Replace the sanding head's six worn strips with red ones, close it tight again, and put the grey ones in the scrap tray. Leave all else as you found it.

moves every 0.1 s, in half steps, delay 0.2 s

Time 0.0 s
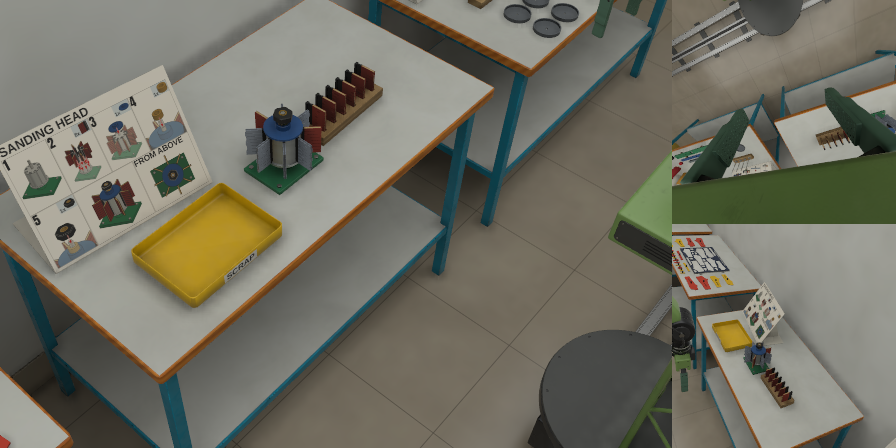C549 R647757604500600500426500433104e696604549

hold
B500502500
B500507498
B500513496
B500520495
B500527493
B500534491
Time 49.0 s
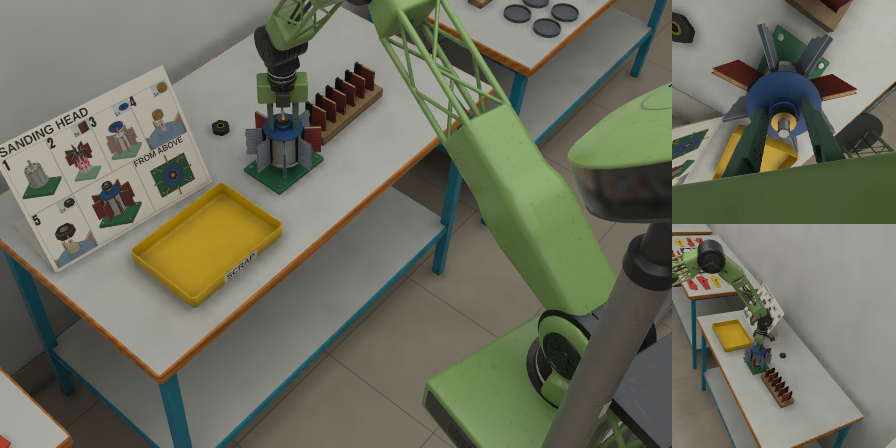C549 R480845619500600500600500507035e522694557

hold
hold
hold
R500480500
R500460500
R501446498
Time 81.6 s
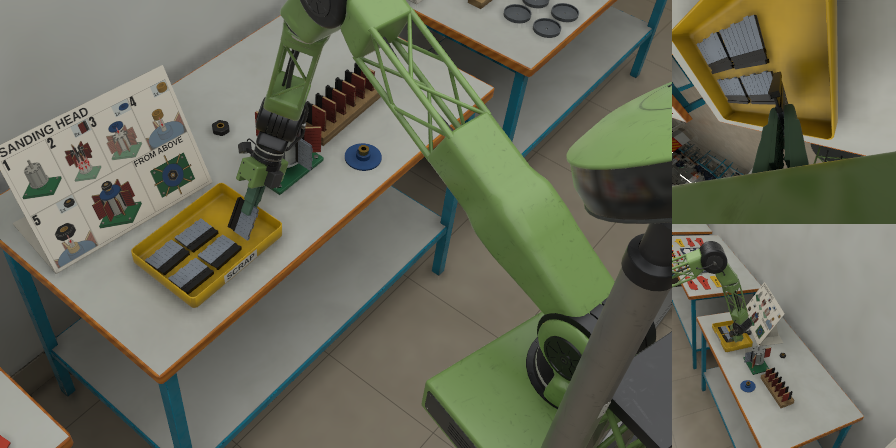C549 R460864563468587462557550565004e509703553

R500500500502500501500
hold
hold
R500500500500500500514
hold
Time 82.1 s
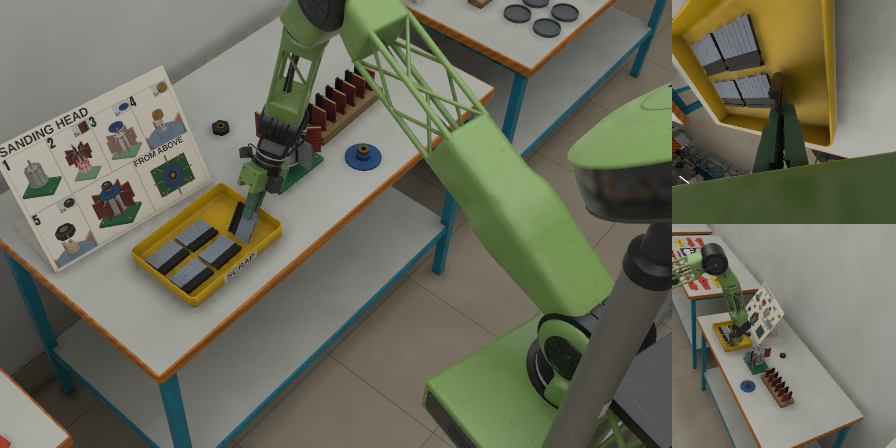C549 R460866563467587462557550566004e508704553

hold
hold
R502498501
R507482507
R515462517
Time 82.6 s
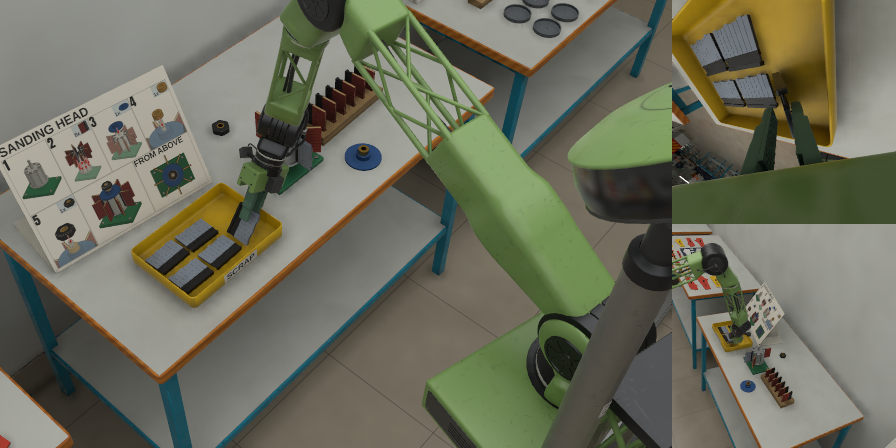C549 R460866563467587462557550566020e508704553

R529438539506500494500
R544424560513500487500
R556418578519500482500
R565424591524500478500
R567436602527500477500
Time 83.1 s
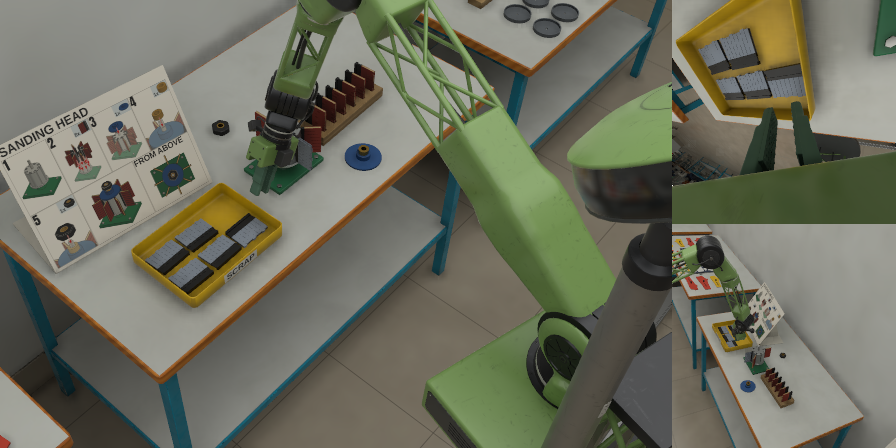C549 R470849576474592470560539569020e519689551

R570446609528500476500
R569474606527500477500
R560504595523500479500
R544544568518500483500
R525576538515500488500
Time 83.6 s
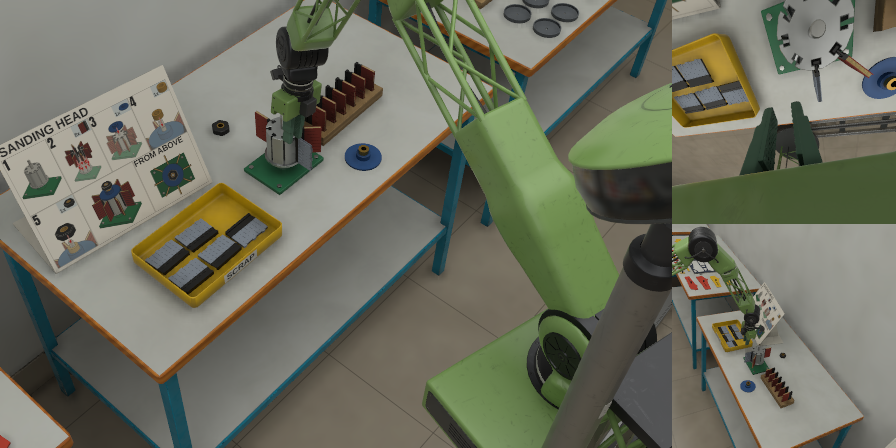C549 R488838603494600493566509575020e528681552

R512578515508500491500
R502560504502500497480
R500532500
R500512500
hold
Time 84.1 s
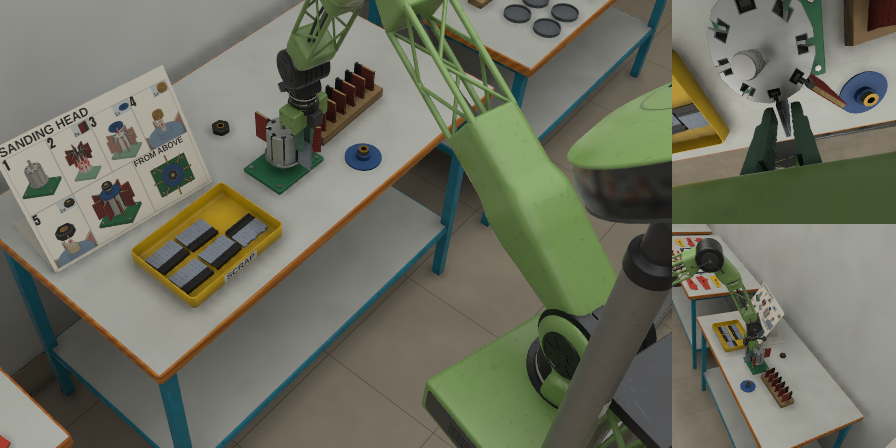C549 R492854608500600499566501575010e525692558

hold
hold
hold
hold
R500476500
R500448500
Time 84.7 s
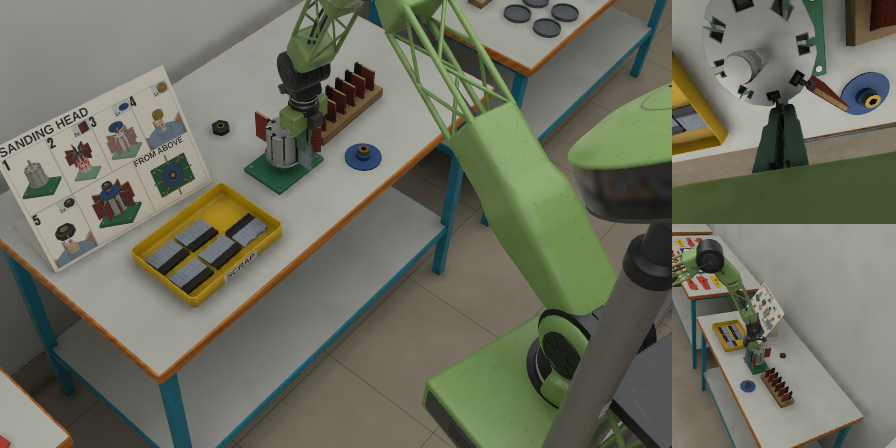C549 R492854608500600500566500575004e525692558

R501424498
R500414500
R498414499
R493424496
R471454478495500504500
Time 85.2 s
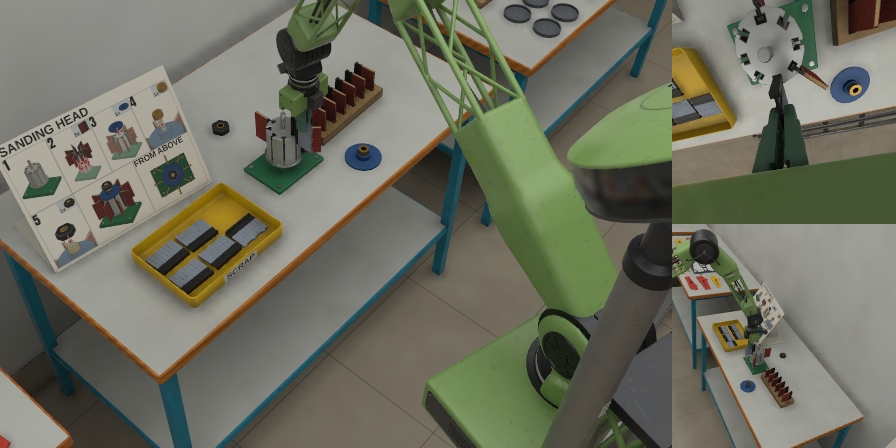C549 R492835608500600500566500575004e530679551

R444488461489500509500
R418522443483500515500
R402546430477500521500
R396564426473500523500
R397574427473500523500
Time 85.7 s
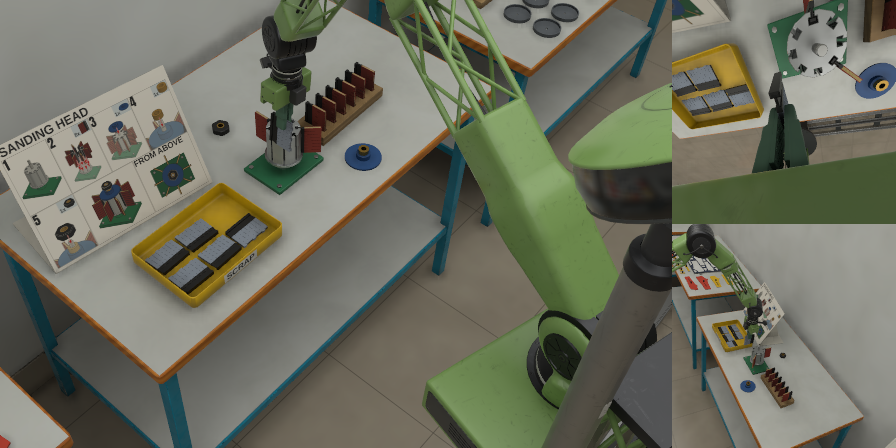C549 R475833596490599488565516574004e523679547

R401580429475500524500
R407584434475500524500
R426588446478500522500
R446586462485500516500
R473564482492502509500
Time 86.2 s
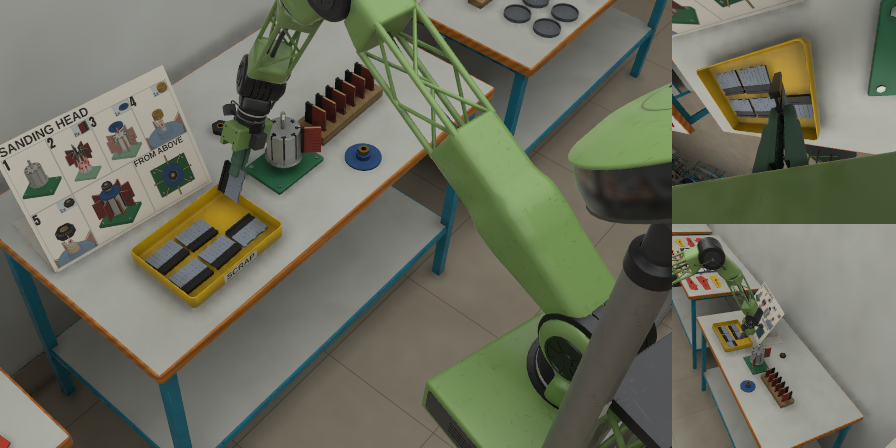C549 R449855578471589466558545568004e508702551

R492544494
R500522500499500502500
hold
hold
R500500500500500500514
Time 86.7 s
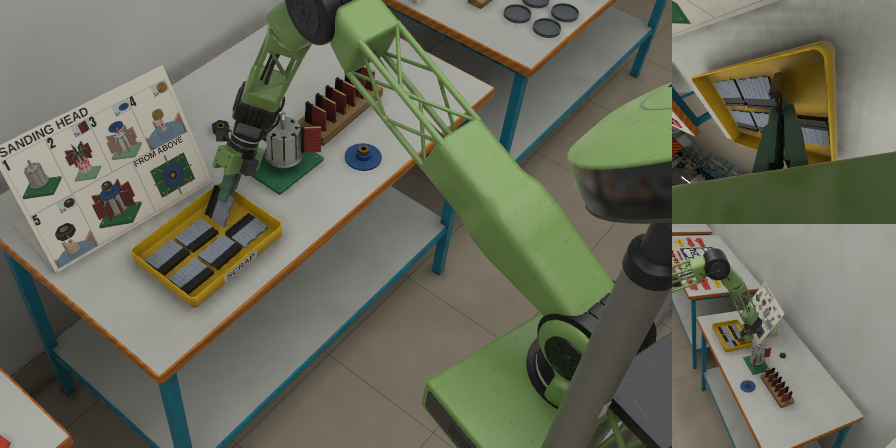C549 R446866576467586462557550565004e505711554

hold
hold
hold
R502496501
R509480508
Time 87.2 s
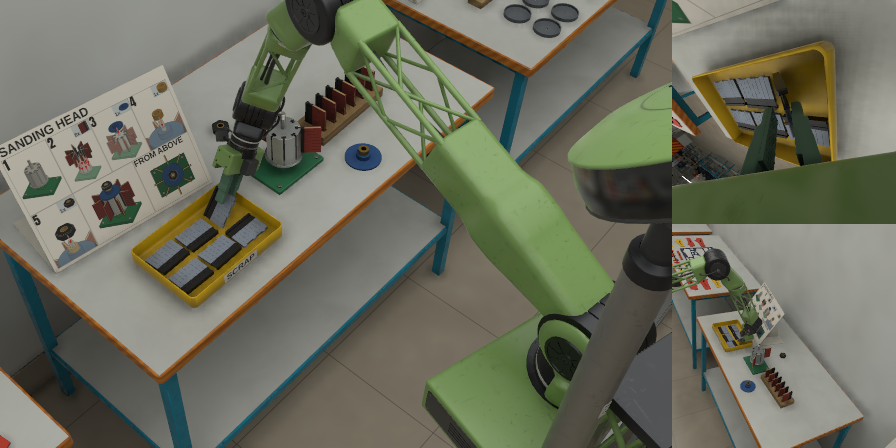C549 R446866576467586462557550565020e505711554

R515458517501500498500
R517438521504500498500
R519422525505500496500
R531408540508498491500
R547402560513498487500
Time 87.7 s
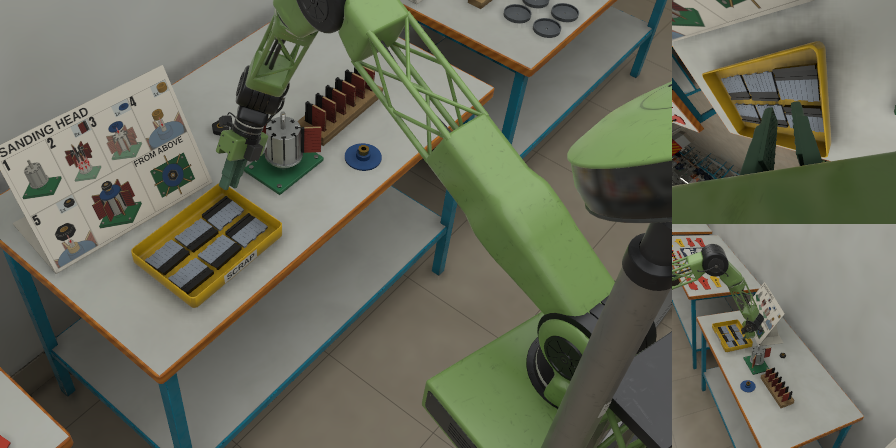C549 R450853580468588464558548566020e510701553

R561414581516498487500
R572434598517498485500
R579462612517498485500
R582480615517498485500
R584500616517498485500
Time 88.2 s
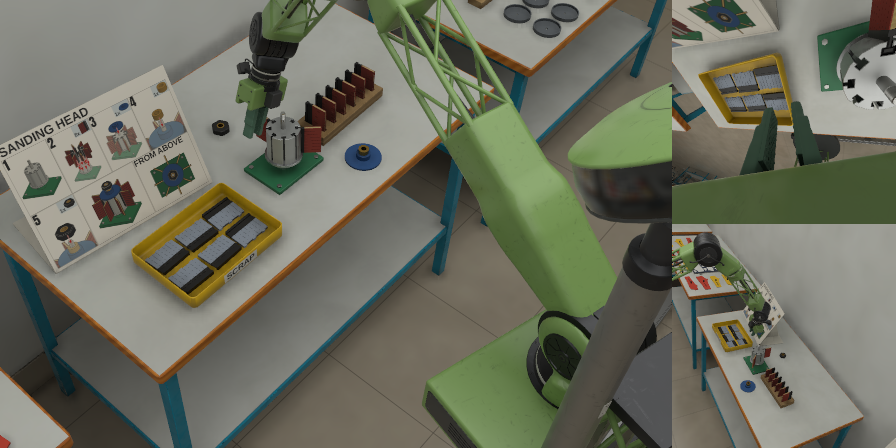C549 R467832603480595477561530573020e524687553

R583516617517498485500
R581532616517498485500
R579544612519498486500
R574562602518498488500
R562572587515498488500
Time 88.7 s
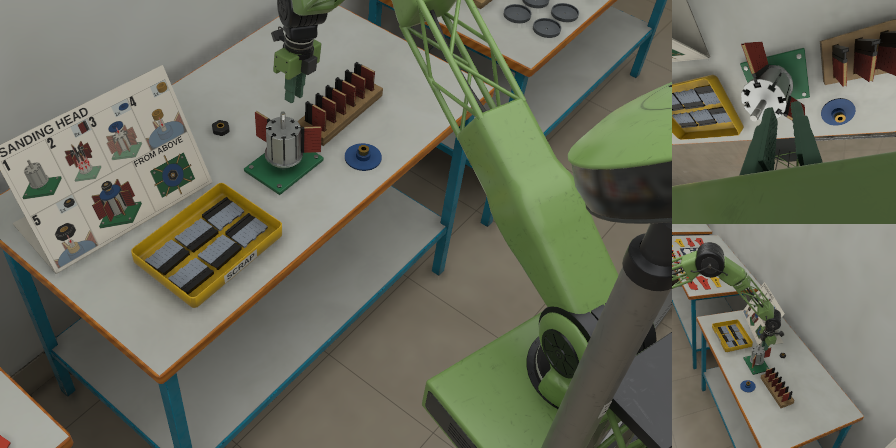C549 R490837635494599492563510577020e534695565

R539568557510500492500
R518554527505500496500
R507530507504500498500
R502516501
hold
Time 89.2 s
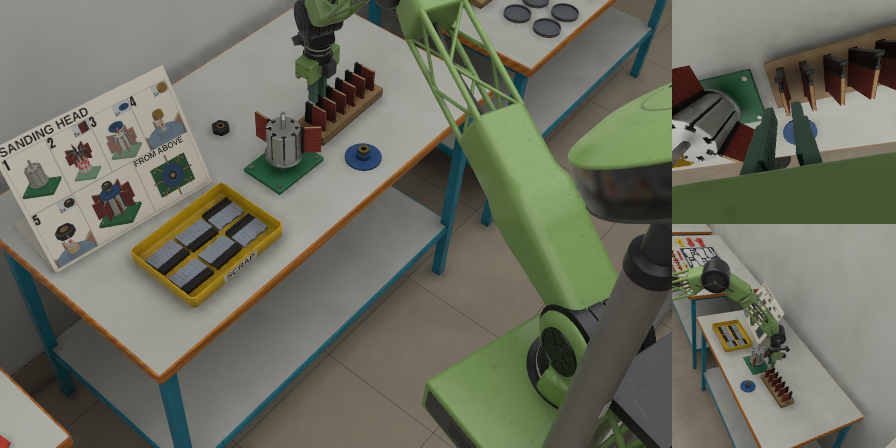C549 R500852648500600500562500578020e537708574

hold
hold
R501524498
R501548496
R499556497
R501544498
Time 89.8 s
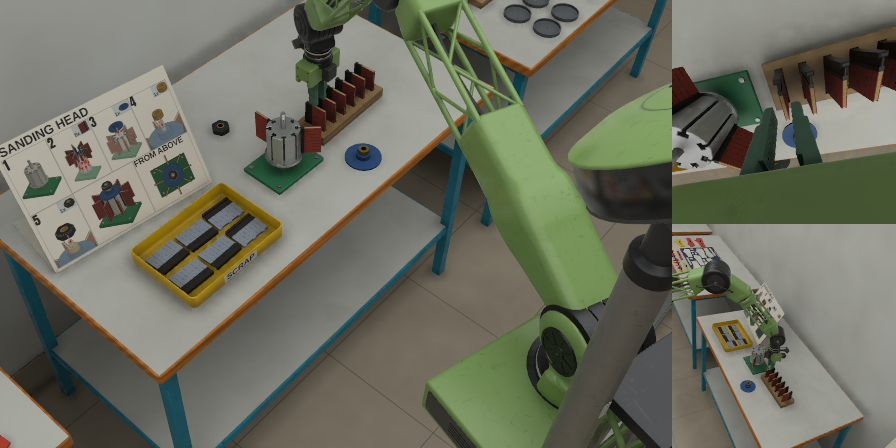C549 R500855648500600500562500578020e536712575

R500524500
hold
R500500500
R500500500500500500480
hold
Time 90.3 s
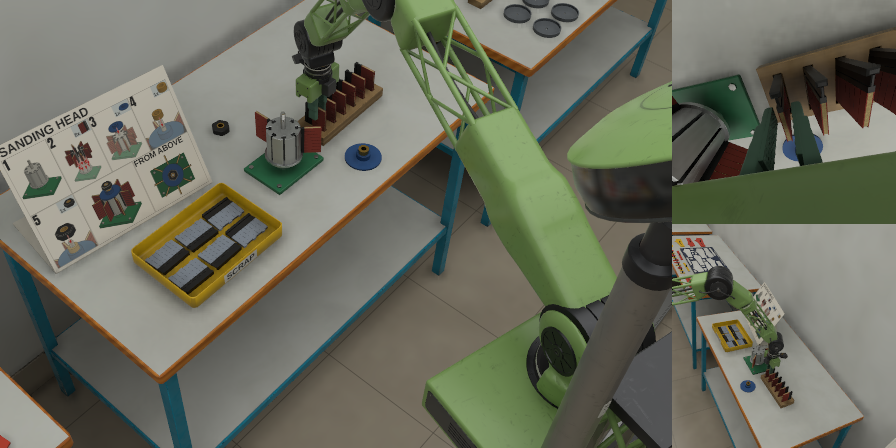C549 R500863647500600500562500578020e535716576

R500500500
hold
hold
hold
hold
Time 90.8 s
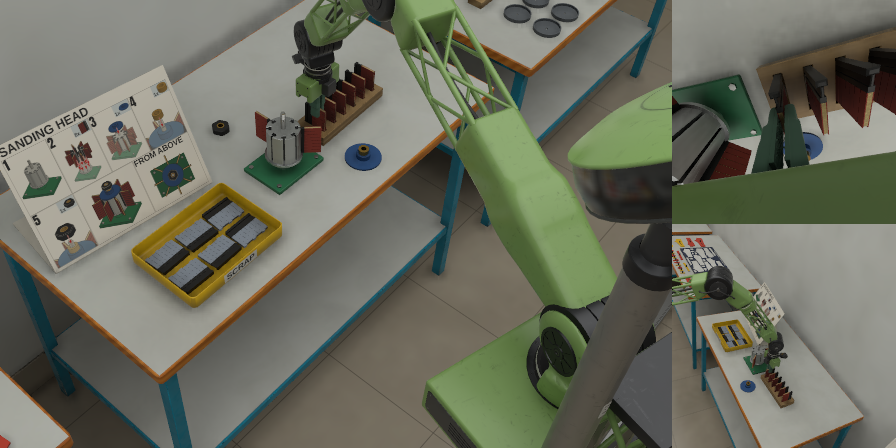C549 R500863648500600500562500578005e535716576

hold
R500478500
R499452497
R498422489500502500500
R496406478
R490400450500502500500
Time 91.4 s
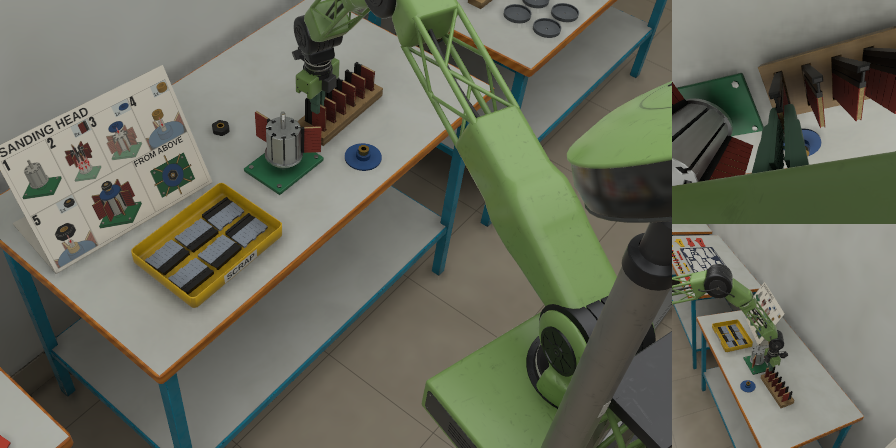C549 R500856647500600500563500578004e536708573

R486402423
R481416401498504499500
R478438389
R477468386498502499500
R479492395498502499500
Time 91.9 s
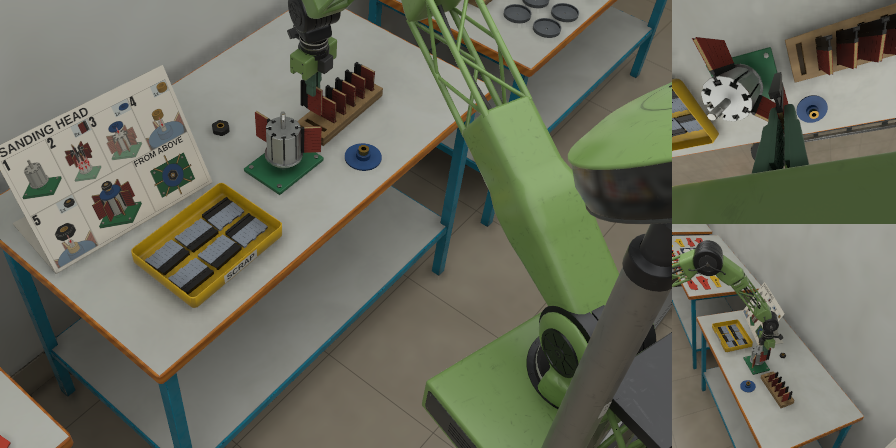C549 R496831628500600501565499576004e535682557

R485516428
R492530461
R497524486
hold
hold
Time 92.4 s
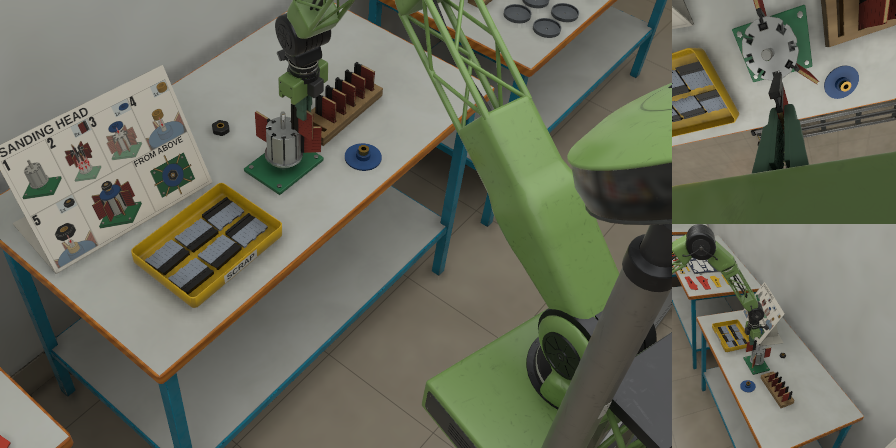C549 R492833608501600500566500575004e530678550

hold
R498508499
R498516499
R499524502
R499532502
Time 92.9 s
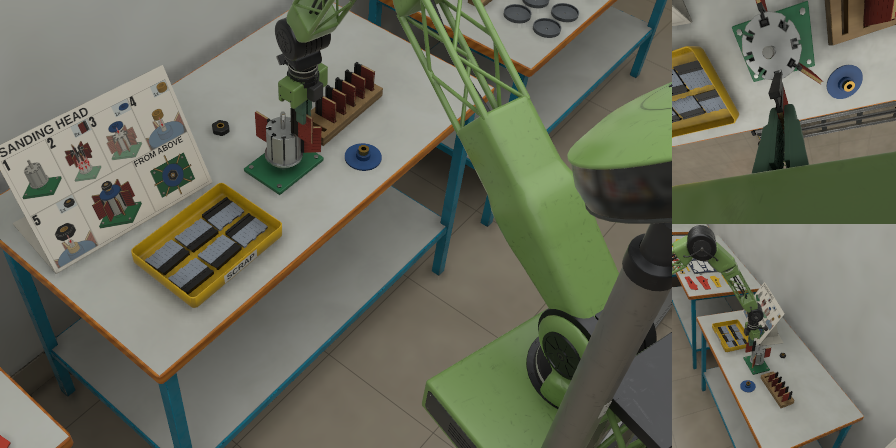C549 R492834608501600500566500575004e529679550

R500548500
R500560500
R500562500
R500554500
R500540500
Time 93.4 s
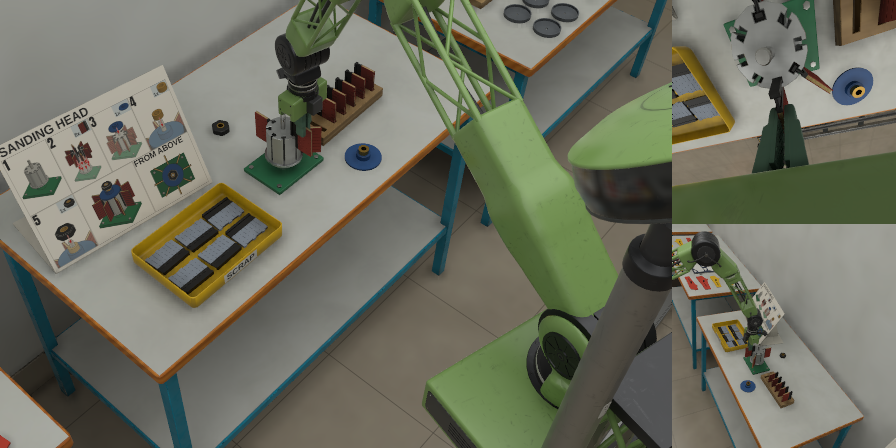C549 R491846608501600500566500575004e526688555

R500524500502500501511
R500510500
hold
hold
hold
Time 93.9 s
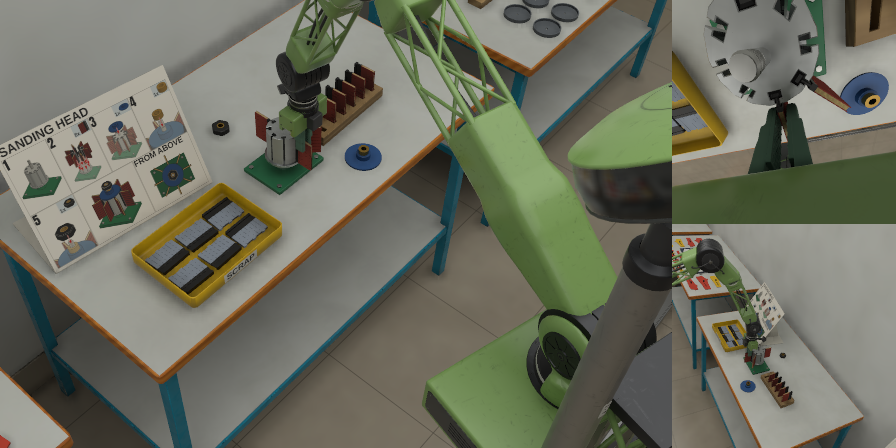C549 R491854608500600500566500575017e525692558

hold
R500476500
R503452502
R508442517
R512448539
R521468576
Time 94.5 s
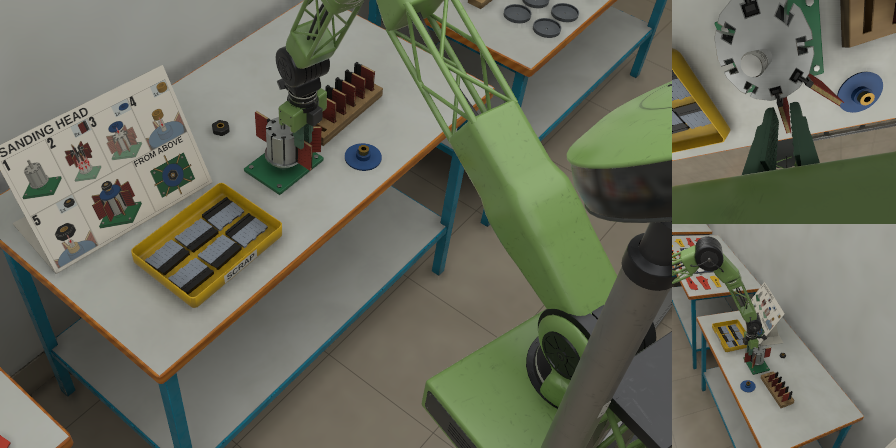C549 R492847609500600501566499575017e527687555

R532484608500498500503
R537506625500496500500
R537520625500496500500
R534530619500496500500
R532538608
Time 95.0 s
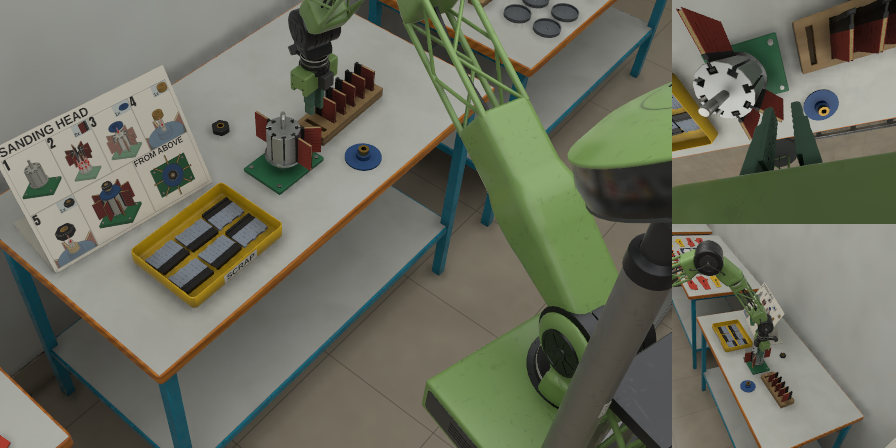C549 R500842634500600500564500577020e537696567

R522540575
R513534542502498501500
R505520518
R501510506
hold
